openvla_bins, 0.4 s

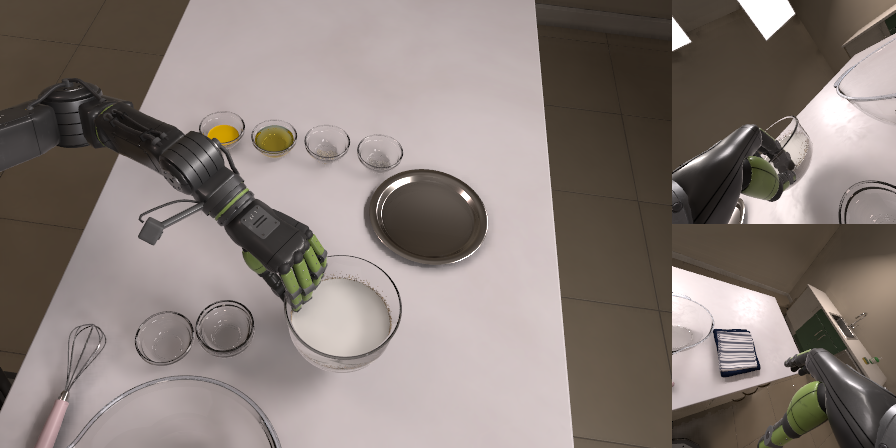R -531 188 379, -5 59 81, 60 66 -44, 96, tips 15 -12 123, 21 106 124, 4 106 125, -13 107 122, -28 104 102. L -56 100 836, 31 76 57, -74 -19 65, 0, tips 18 -38 124, 22 -53 125, 8 -49 125, -12 -50 121, -28 -61 109. Camera 839, 5 -59 -81

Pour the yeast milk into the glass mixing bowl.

128 128 128 128 128 128 255 128 128 128 128 128 128 128 128 128 128 128 128 128 128 128 121 112 72 127 142 145 0 128 128 128 128 128 128 128 128 128 128 128 128 128 128 128
